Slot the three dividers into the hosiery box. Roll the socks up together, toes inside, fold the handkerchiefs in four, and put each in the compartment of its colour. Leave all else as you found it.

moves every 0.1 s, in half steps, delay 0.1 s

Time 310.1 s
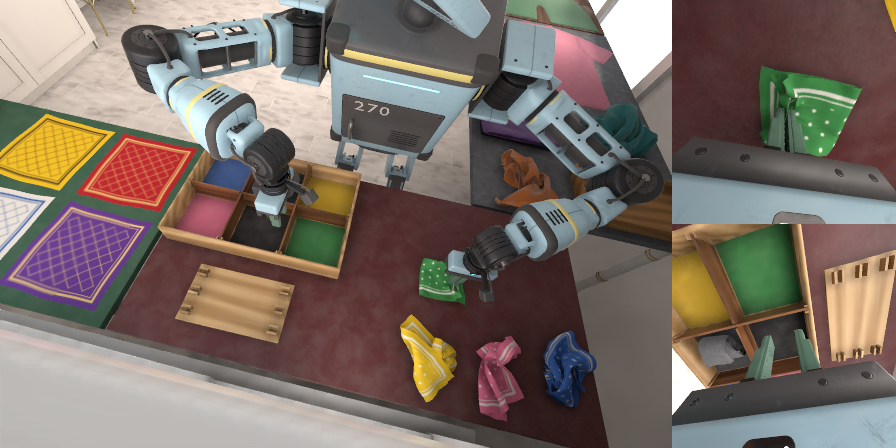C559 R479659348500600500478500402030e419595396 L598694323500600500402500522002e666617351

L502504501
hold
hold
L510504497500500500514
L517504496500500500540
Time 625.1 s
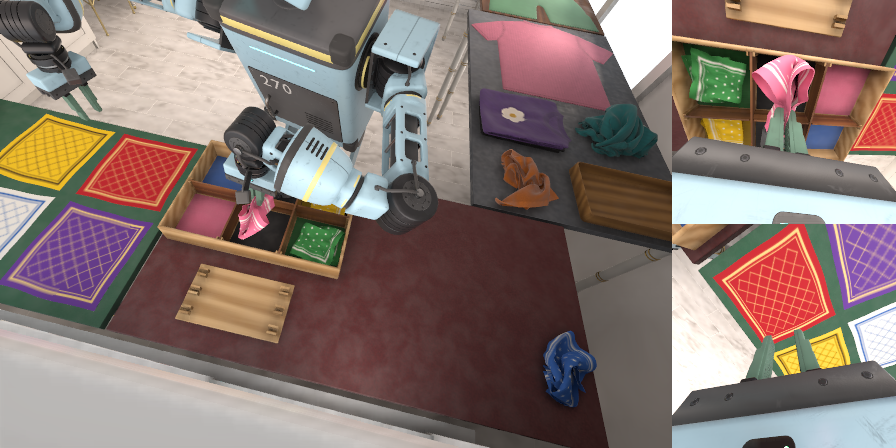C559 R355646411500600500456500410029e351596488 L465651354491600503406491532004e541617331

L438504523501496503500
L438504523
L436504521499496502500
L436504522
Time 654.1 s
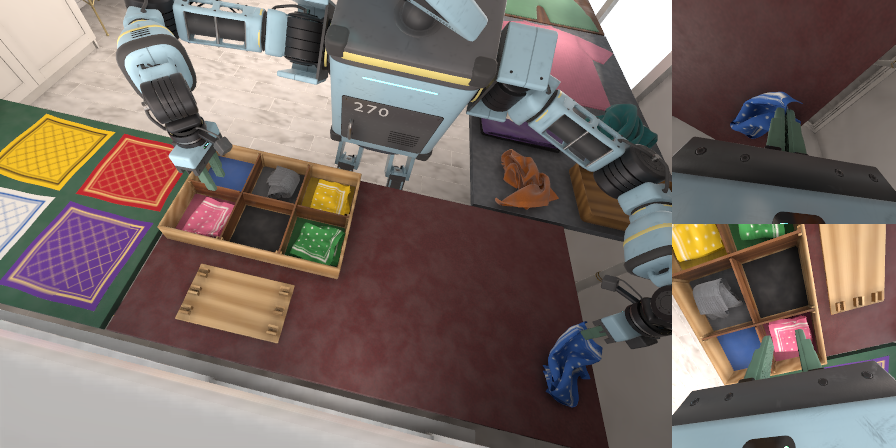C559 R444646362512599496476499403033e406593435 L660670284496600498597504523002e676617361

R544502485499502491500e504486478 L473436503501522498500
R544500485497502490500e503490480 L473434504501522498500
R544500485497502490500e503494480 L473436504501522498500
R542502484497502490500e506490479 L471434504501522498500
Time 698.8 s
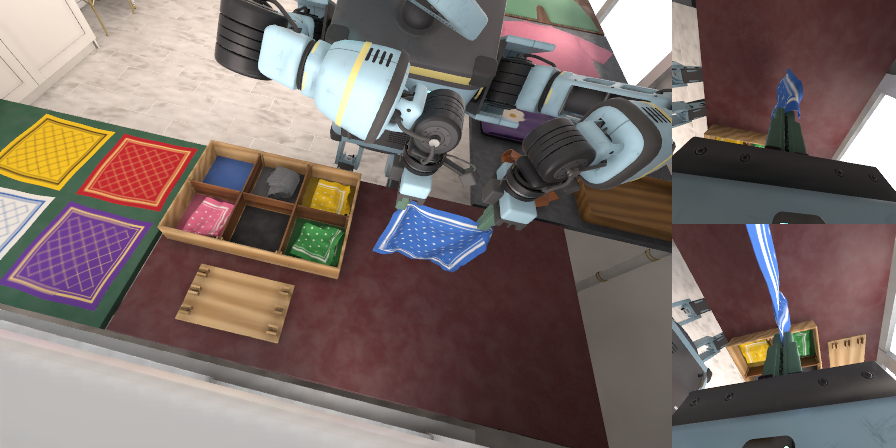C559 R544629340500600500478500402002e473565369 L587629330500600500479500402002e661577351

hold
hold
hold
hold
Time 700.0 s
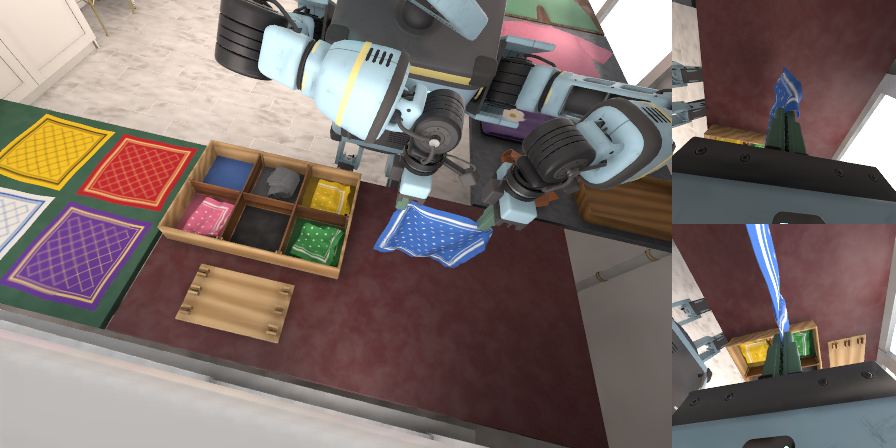C559 R544629340500600500478500402002e473565369 L587629330500600500479500402002e661577351

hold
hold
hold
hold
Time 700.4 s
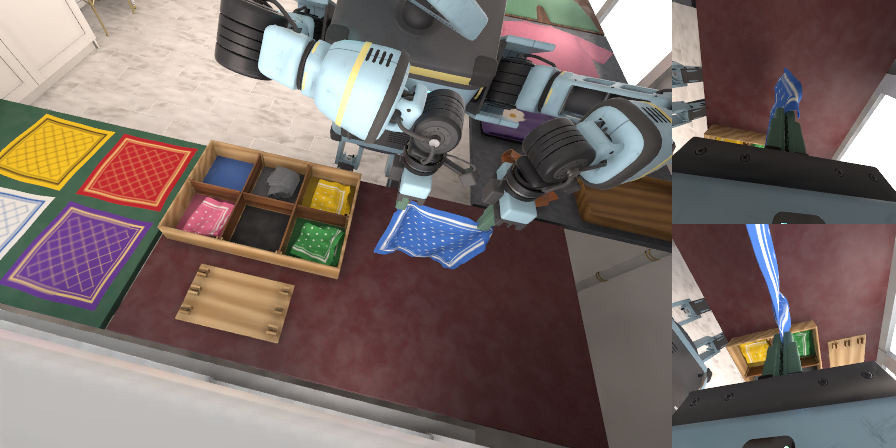C559 R544629340500600500478500402002e473565369 L587629330500600500479500402002e661577351

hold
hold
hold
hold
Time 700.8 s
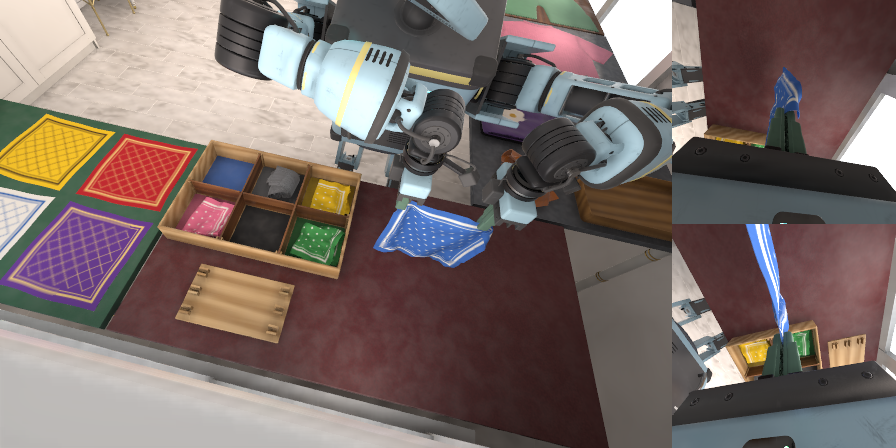C559 R544629340500600500478500402002e473565369 L587629330500600500479500402002e661577351

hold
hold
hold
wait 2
L500500500500500500509
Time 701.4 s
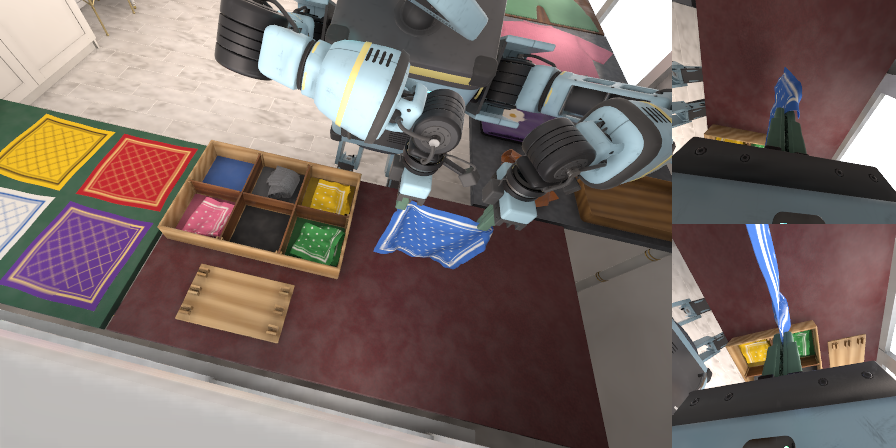C559 R544629340500600500478500402002e473565369 L587629330500600500479500402002e661577351

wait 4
L504500500
L507500498
L507500498
L507500498
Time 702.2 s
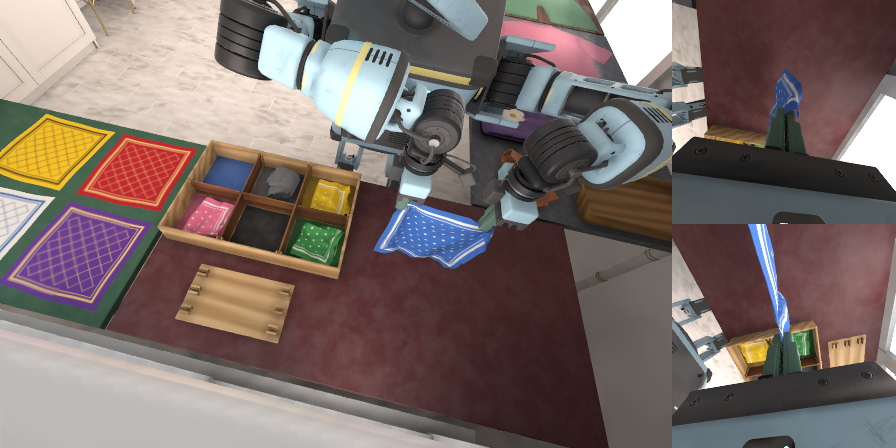C559 R544629340500600500478500402002e473565369 L588629330500600500479500402002e662577352

L507500498
L507500498
L507500498
L507500498
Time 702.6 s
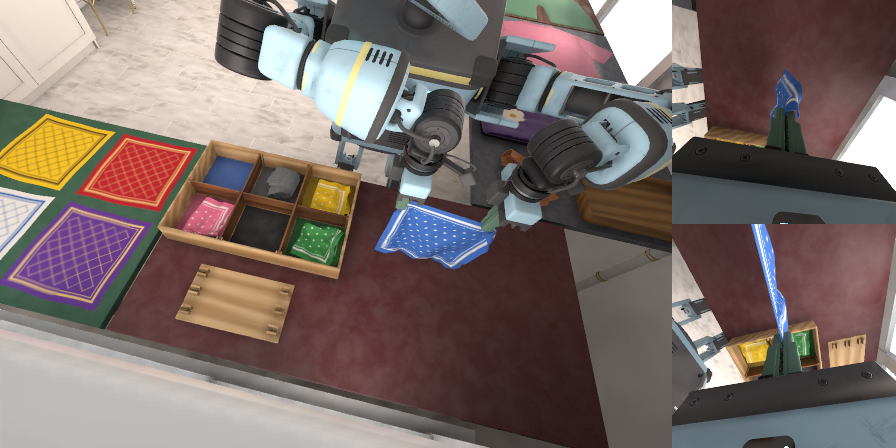C559 R544629340500600500478500402002e473565369 L590629330500600500479500402002e663577352

L507500498
L507502498
L510502497
hold
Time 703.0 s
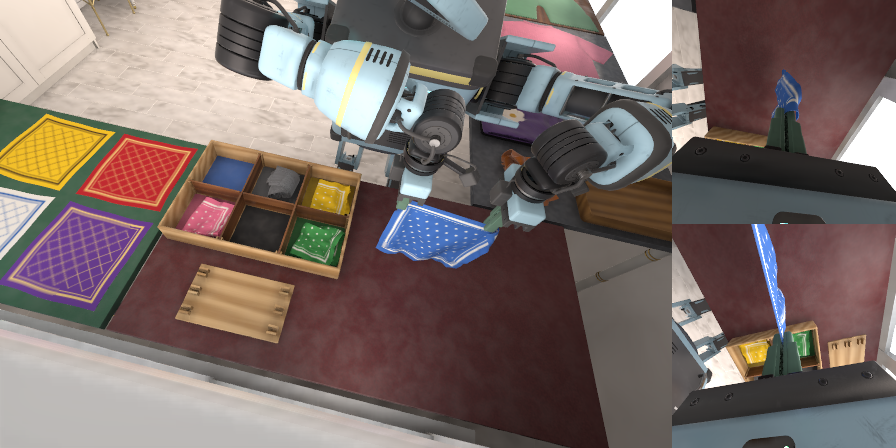C559 R544629340500600500478500402002e473565368 L591629330500600500479500402002e664578353

hold
L503500499
hold
hold
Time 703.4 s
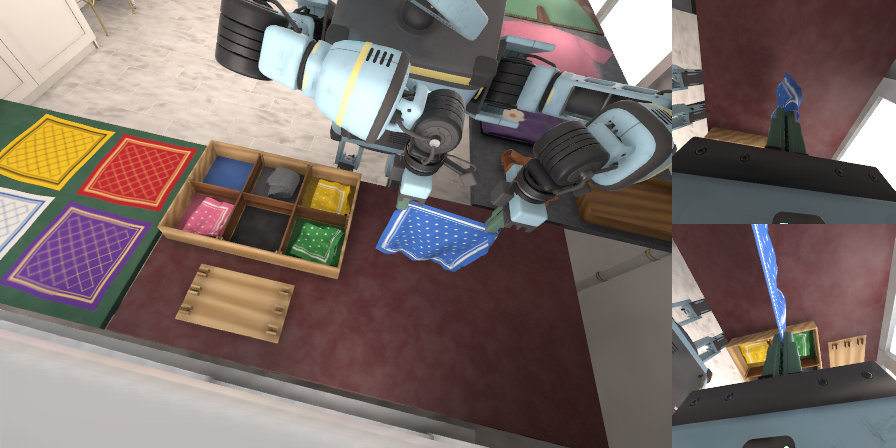C559 R544629340500600500478500402002e473565368 L591629330500600500478500402002e665578353

hold
hold
hold
hold
hold
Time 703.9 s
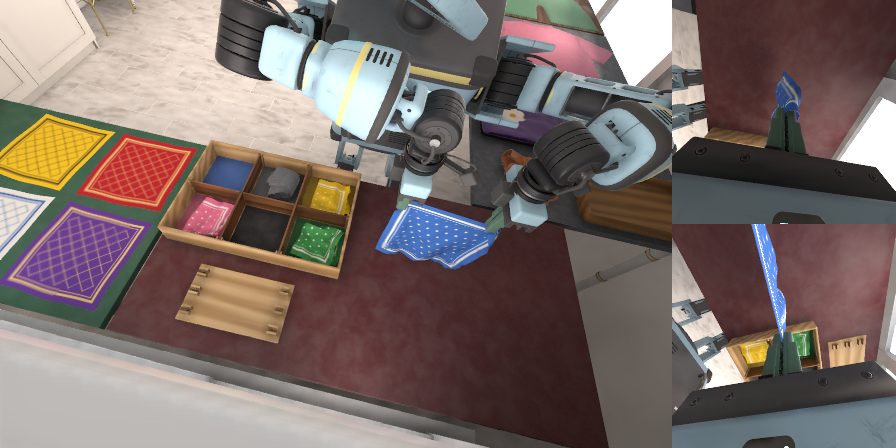C559 R544629340500600500478500402002e473565368 L591629329500600500478500402002e665578353

hold
hold
hold
L506500500
L509500499
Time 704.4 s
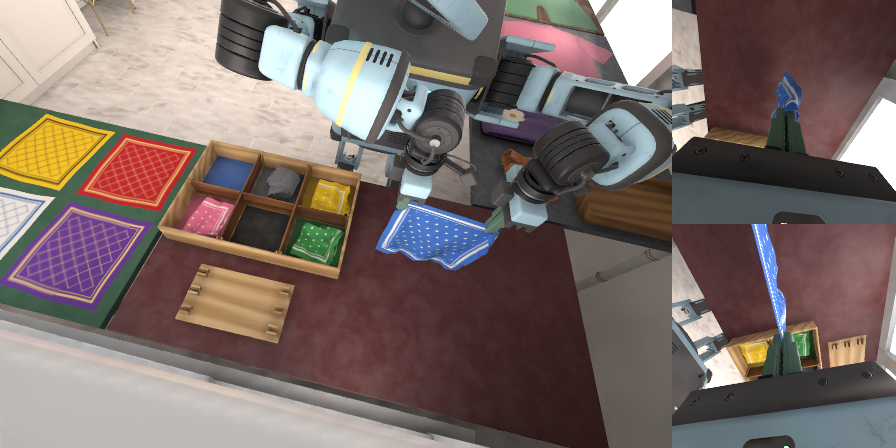C559 R544629340500600500478500402002e473565368 L592629330500600500478500402002e665578353

L510500497
L510502497
L510502497
L510502497
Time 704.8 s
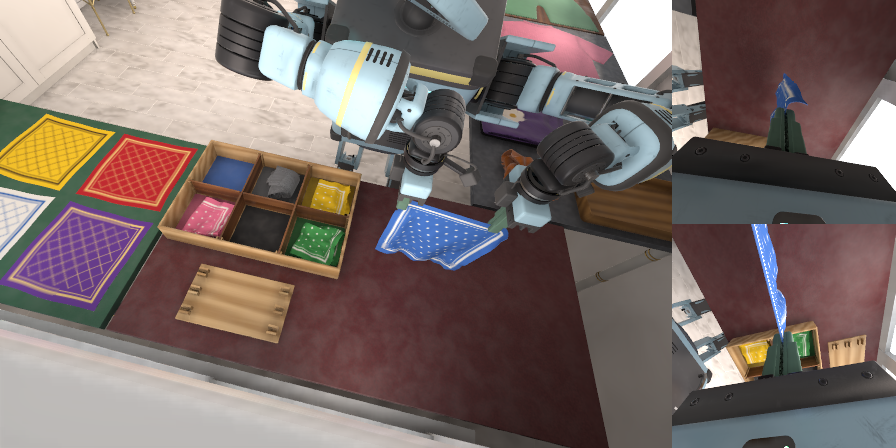C559 R545629340500600500478500402002e473565368 L593629329499600500479500402002e666579354

L510500497499500497509
L510500497
hold
hold
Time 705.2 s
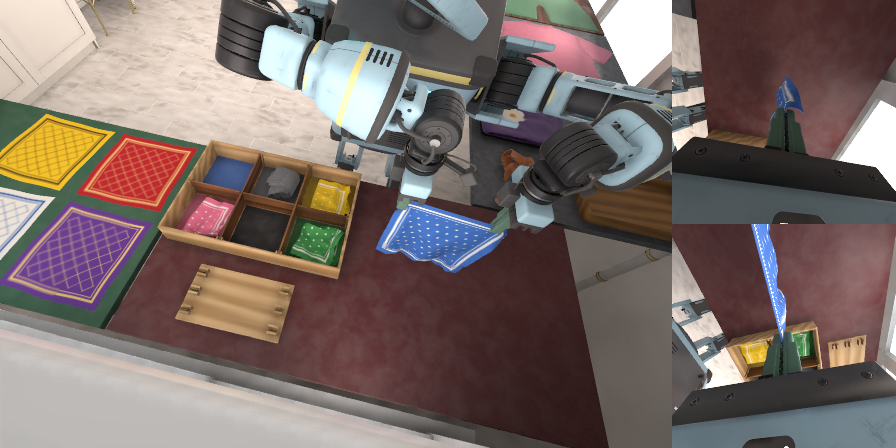C559 R545629340500600500478500402002e473565368 L594629329500600500478500402002e667579355

L504502500
hold
hold
hold
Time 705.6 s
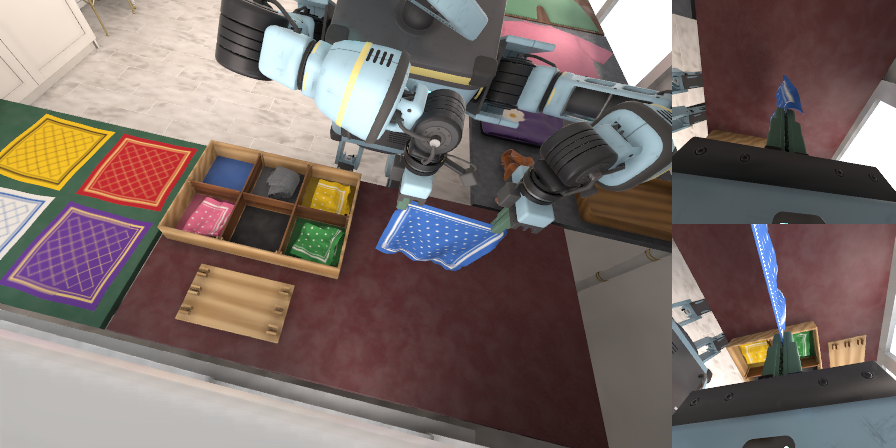C559 R545629340500600500478500402002e473565368 L594629329500600500478500402002e667579355

hold
hold
L507500498
L510500497
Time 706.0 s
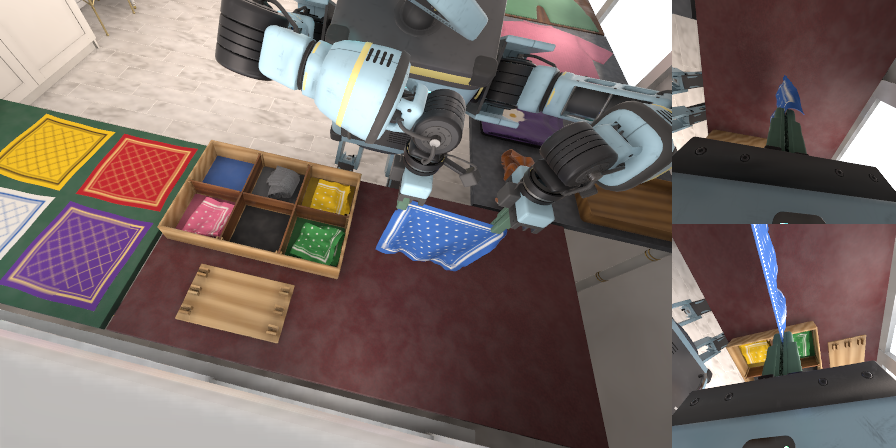C559 R545629340500600500478500402002e473565368 L594629329500600500478500402002e667579355

L512500496
L512500496
L512500496
L512502496
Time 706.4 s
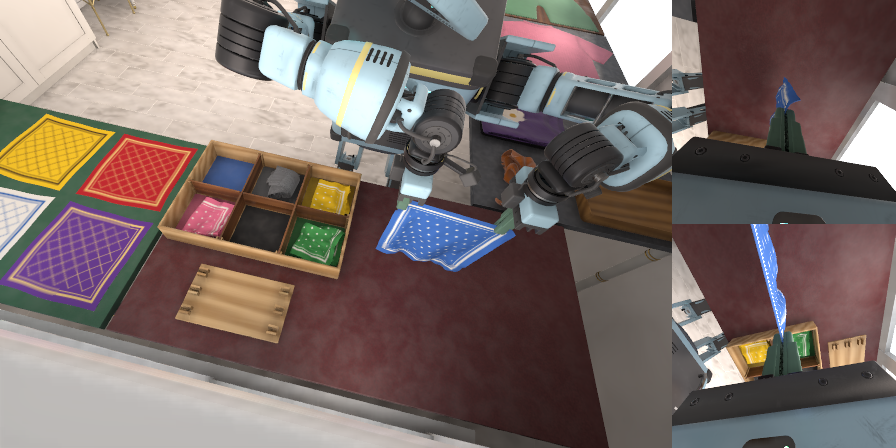C559 R545629340500600500478500402002e473565368 L596629329500600500478500402002e668580356

L512502496
L511500498
L511500498
L511500498
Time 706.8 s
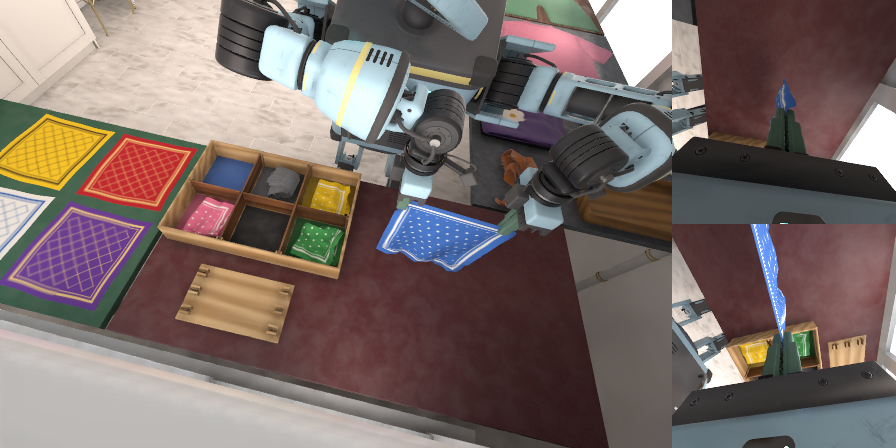C559 R545629340500600500478500402002e473565368 L598629328500600500478500402002e669581357

L510502497
hold
hold
hold
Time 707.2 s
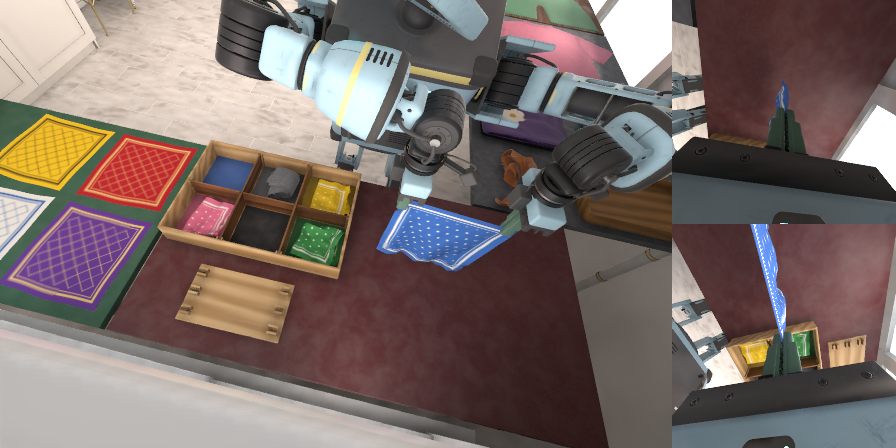C559 R545629340500600500478500402002e473565368 L599629328500600500478500402002e670581357

hold
R498506512 L502506511501496498490
R501514524 L501514524501490498500e508500507
R505524538 L500524539498484499500e510498512
R505532543500498500500 L498532544500480500500e511504511
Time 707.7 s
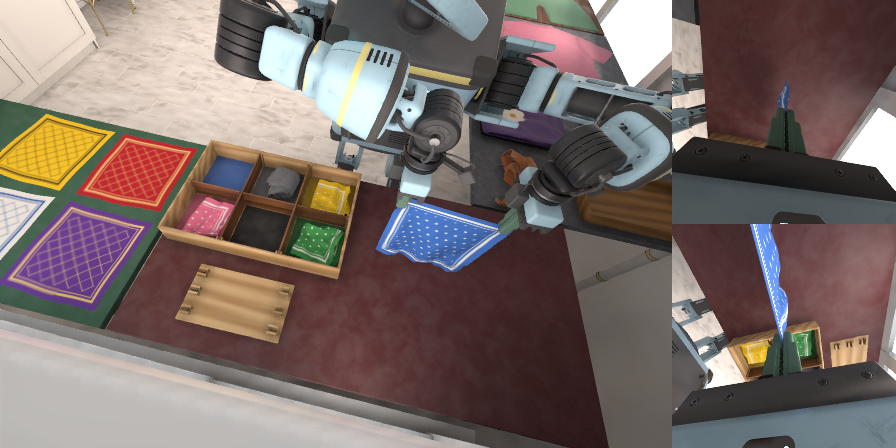C559 R545631342500600500478500402002e473565369 L599631330500600500482500402002e671581358

R500542522 L495544524503486499500
R497550490504500500500e501526487 L492552493505494498500
R494554470507500498500e504532484 L490552470505498498500
R492552460e502536484 L492552460504498500500
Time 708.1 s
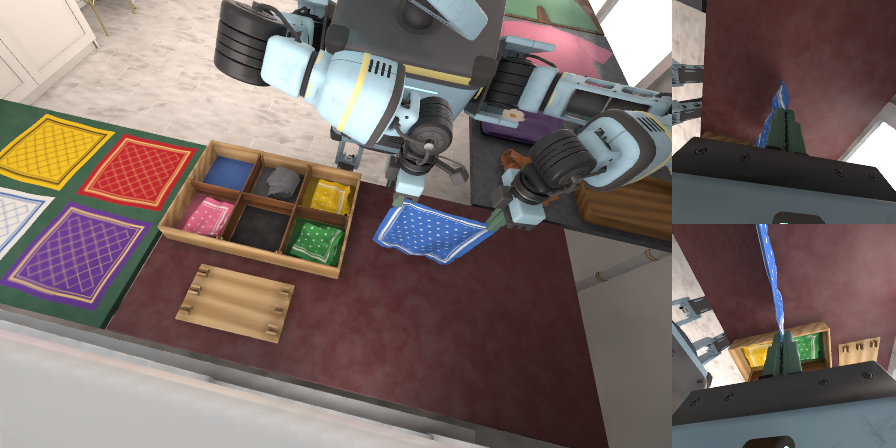C559 R545639347500600501479501402002e472568367 L598640335501600501491502400002e671583357

R490548460503500499500e504536484 L492550460504500500500
R491548458503500499500e506534485 L492546459
R491548458 L491546458
R491544458502500501500 L491544456500498500500
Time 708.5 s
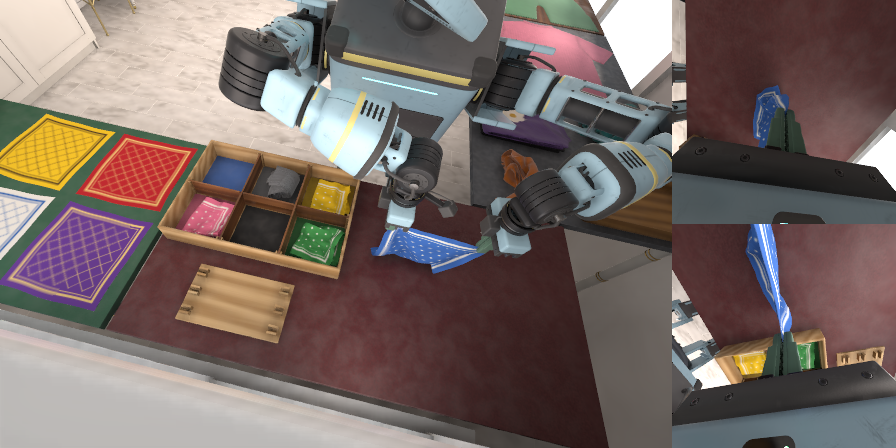C559 R543651338501600505479505402002e473576364 L596651326502600505492505400002e666587352

R491546458 L492548459503500499500
R489546457503500499500 L491546458503500499500
R489548457 L491546458
R489546455 L491546456
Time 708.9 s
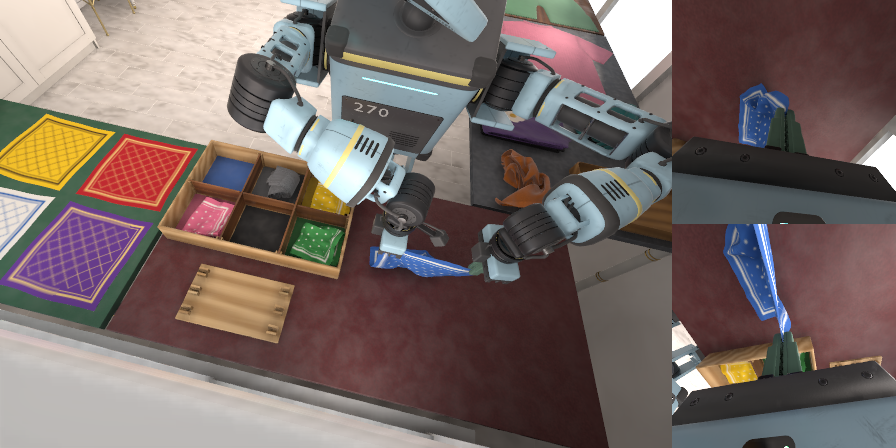C559 R541661328501600507479507403002e475585361 L594661317502600507492507401002e660590346

R491544456 L491546456e470516478
R491546458 L491546456e471514480
R489548457 L491544458e467518479
R487544454 L491544458e470518482
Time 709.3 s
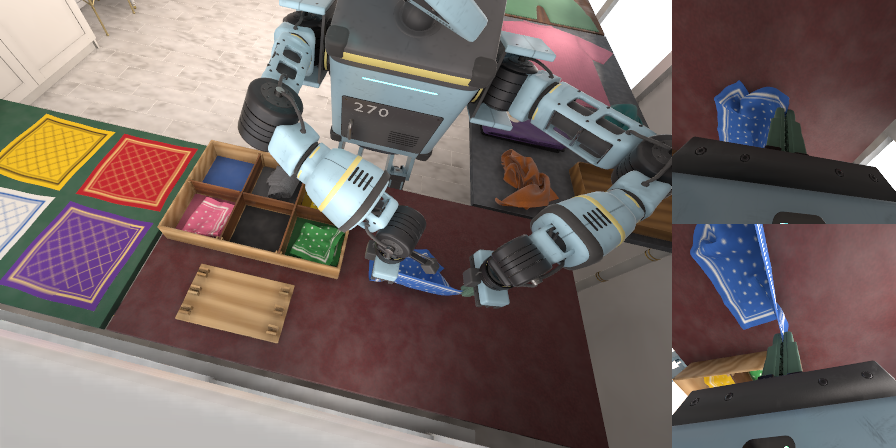C559 R539671319501600507479507403002e479594359 L592671307502600507492507401002e654594341

R488542453 L490542453
R488536453497500501500 L491534451498500499500
R490524460 L492524459496500500500
R491510467497500501500 L493510467
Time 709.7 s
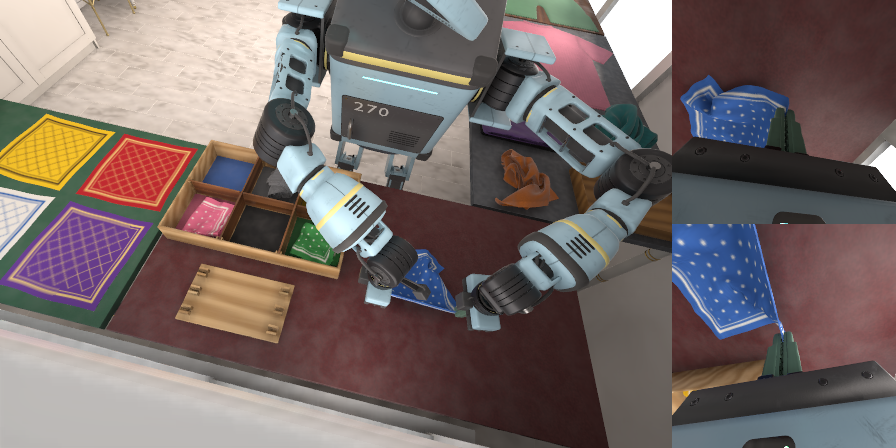C559 R537680308501600507479507402002e484603358 L589680297502600507492507401002e646599337

R495504481 L496502481
hold
hold
hold
